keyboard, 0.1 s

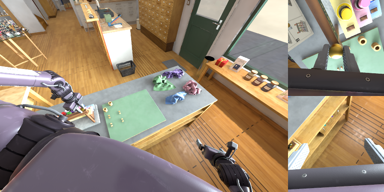R 369 602 107, 27 77 59, 91 -1 -41, 110. L -437 590 335, 0 100 0, 9 0 100, 26. Base. Camera 835, 0 79 61, 100 0 0

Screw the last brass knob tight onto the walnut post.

L> d1 e1 z15
